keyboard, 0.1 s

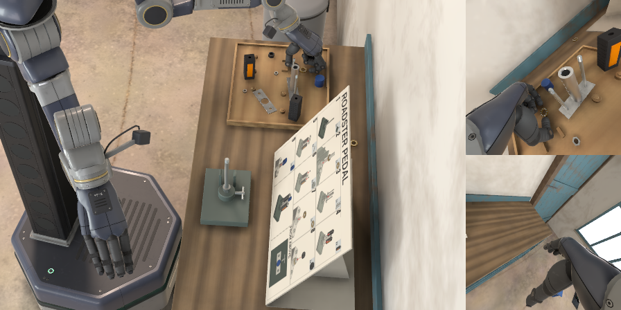R -196 1212 739, 0 100 0, 35 0 -94, 96, tips 15 -12 123, 21 106 124, 4 106 125, -13 107 122, -28 104 102. L 209 1519 1470, -3 99 -10, -95 0 31, 15, tips 17 -25 106, 17 -68 108, 6 -43 74, -10 -40 66, -21 -39 60. Base. Camera 1524, 1 79 61, 100 -1 0

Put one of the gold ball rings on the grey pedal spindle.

L> x4 thumb 0 -4 0 index 0 4 0
